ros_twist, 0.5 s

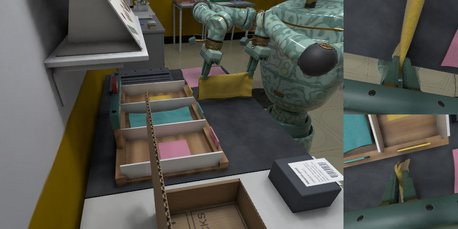R 552 -116 139, 19 -7 -98, -34 -94 0, 9. L 361 -41 140, 13 -4 -99, -35 -94 -1, 9. Base. Camera 1093 541 522, -41 -71 -57, -86 51 -1

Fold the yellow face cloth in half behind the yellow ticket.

right_twist: {linear: {x: 0.032, y: 0.003, z: 0.079}, angular: {x: -0.08, y: -0.25, z: 0.00}}
right_gripper: {position: 0.005}
left_twist: {linear: {x: 0.032, y: 0.001, z: 0.079}, angular: {x: -0.07, y: -0.17, z: 0.01}}
left_gripper: {position: 0.005}
cmd_vel: {linear: {x: 0.000, y: 0.000}, angular: {z: 0.000}}
